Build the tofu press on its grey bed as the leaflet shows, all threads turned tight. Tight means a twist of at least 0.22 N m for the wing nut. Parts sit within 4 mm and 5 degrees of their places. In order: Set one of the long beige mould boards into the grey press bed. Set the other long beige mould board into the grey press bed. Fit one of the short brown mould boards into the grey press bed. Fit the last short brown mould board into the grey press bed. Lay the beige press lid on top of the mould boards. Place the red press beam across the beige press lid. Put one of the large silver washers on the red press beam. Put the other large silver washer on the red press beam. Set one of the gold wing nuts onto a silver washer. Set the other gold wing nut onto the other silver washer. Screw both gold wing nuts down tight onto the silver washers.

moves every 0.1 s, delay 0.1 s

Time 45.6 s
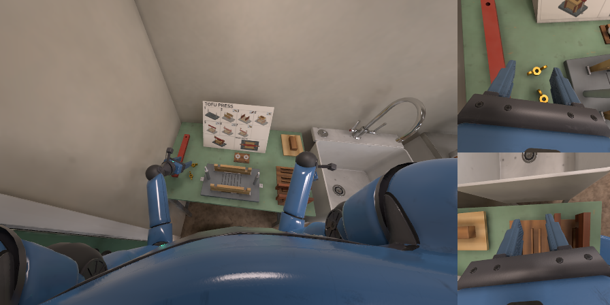C557 R606686328550586510504510401040e551656249 L437696355530570565591500458060e443655240

R488504495499502497500
R477509491497505495500
R467512488496507493500
R462513487495507492500
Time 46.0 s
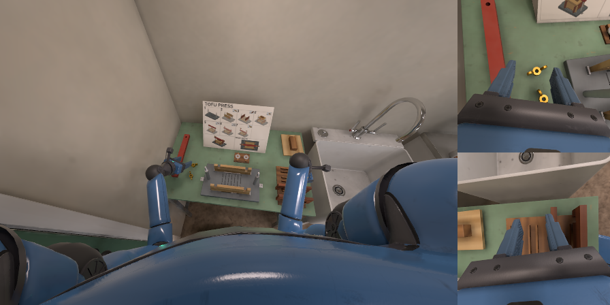C557 R598688326556583505498507400040e550655245 L437696355530570565591500458060e443655241

R464513488494507493500
R474510491496506495500
R484506494497504497500
R492503497
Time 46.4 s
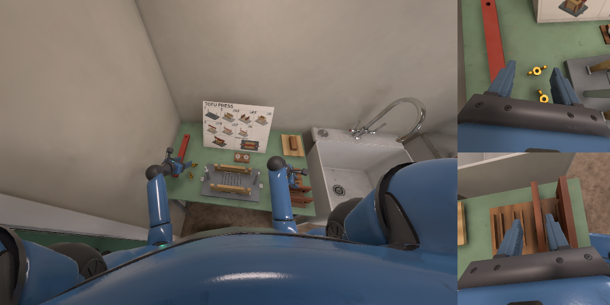C557 R585693321564577494490501401040e552655245 L437696355530570565591500458060e443655241

hold
hold
hold
R504504499
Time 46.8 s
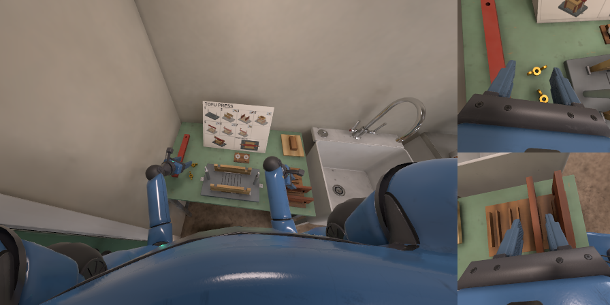C557 R584694321564576493489500401040e552655245 L437696355530570565591500458060e443655241

R508509498500500501500
R512514497
R514516497
R512514498
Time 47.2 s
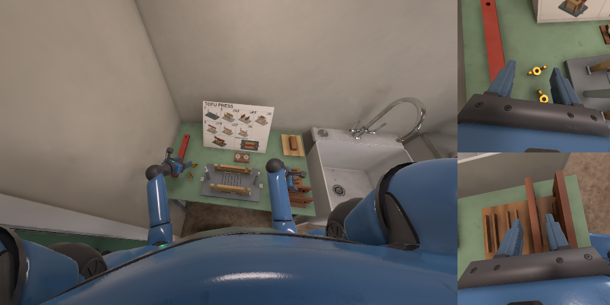C557 R589699320563577493489500401040e551655244 L437696355530570565591500458060e443655241

R509511499
R505506499
hold
hold
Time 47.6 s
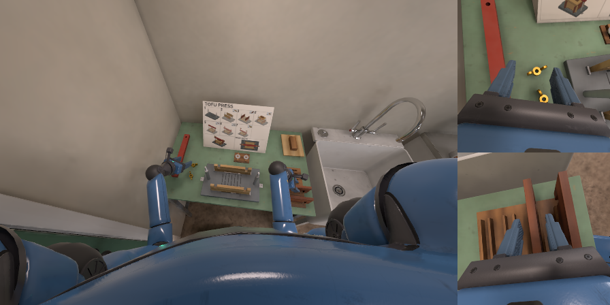C557 R591702319563577493489500401040e551655244 L437696355530570565591500458060e443655241

R500500500500500500460
R500500500
hold
hold
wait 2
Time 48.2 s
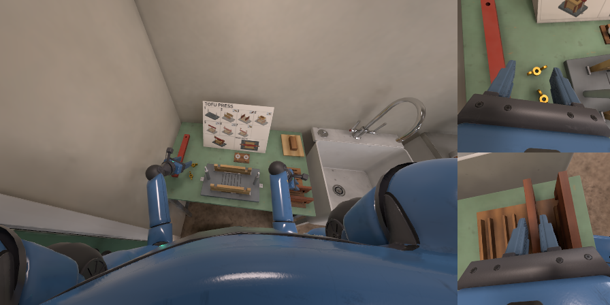C557 R591702319563577493489500401014e551655244 L437696355530570565591500458060e443655241

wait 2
R500499500
R500496500
R500492500
R500487500
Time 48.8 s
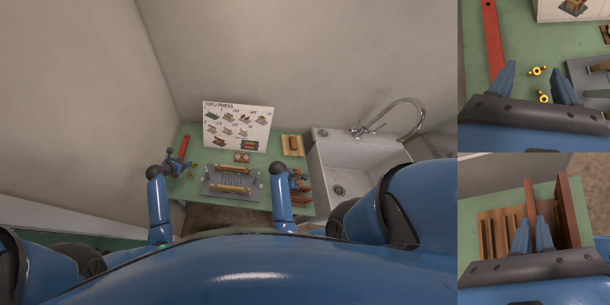C557 R591701319563577493489500401013e551655244 L437696355530570565591500458060e443655241

R499482501
R497477507500496500500
R493474515500491500500
R487475524500486500500
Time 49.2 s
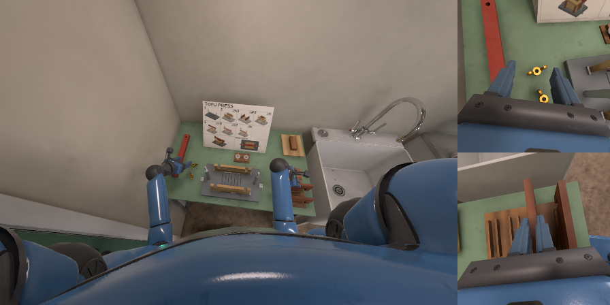C557 R590693321563577495493500400013e551655245 L437696355530570565591500458060e443655241

R480477532500483500500
R475479535500483500500
R471482534500483500500
R467485531501482500500
